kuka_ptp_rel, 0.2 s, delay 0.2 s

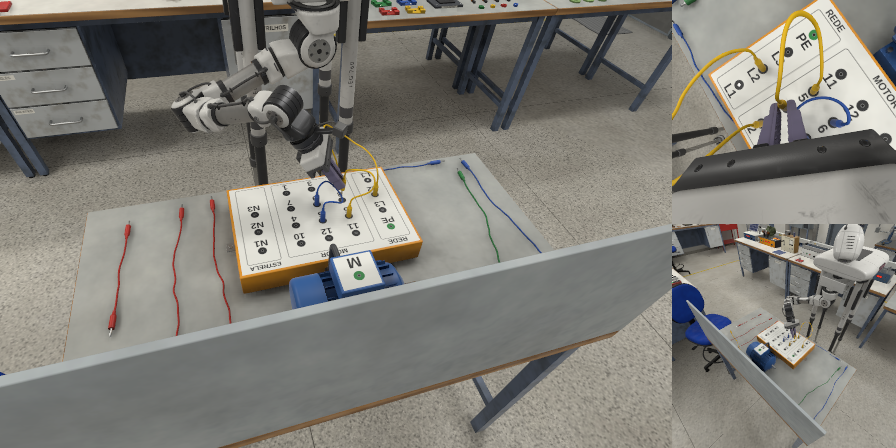R joints 86 67 -75 132 97 -85 -25, 612 -30 120, 21 52 -83, 93 -36 1, 10. Torso joints 603. Base. Camera 1272 -268 746, -63 23 -74, 29 96 5

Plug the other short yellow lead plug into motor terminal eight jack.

GRIP(0.0)
